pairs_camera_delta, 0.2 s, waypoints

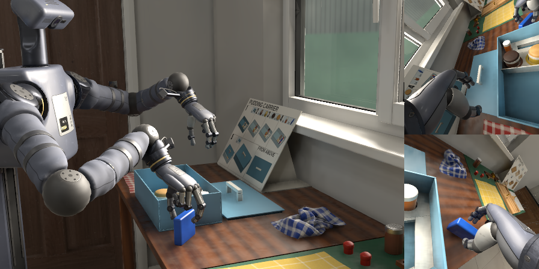R -45 207 1265, 0 99 13, 91 5 -40, 46, tips 15 17 125, 23 77 126, 7 78 125, -10 40 66, -21 40 59. L -4 28 1650, 3 98 19, -78 -10 62, 53, tips 15 -13 124, 24 -80 125, 6 -81 126, -10 -40 66, -21 -39 60. Base. Camera 508, -3 -98 -19

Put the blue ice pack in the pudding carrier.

R: position x=+0 y=+0 z=+0 grip=-6 thumb thumb_x=+0 thumb_y=+4 thumb_z=+0 index index_x=+0 index_y=-5 index_z=+0 middle middle_x=+0 middle_y=-4 middle_z=+0 ring ring_x=+0 ring_y=+0 ring_z=+0 little little_x=+0 little_y=+0 little_z=-1 | L: position x=+0 y=+0 z=+0 grip=+1 thumb thumb_x=+0 thumb_y=+0 thumb_z=+0 index index_x=+0 index_y=+0 index_z=+0 middle middle_x=+0 middle_y=+0 middle_z=+0 ring ring_x=+0 ring_y=+0 ring_z=+0 little little_x=+0 little_y=+0 little_z=+0
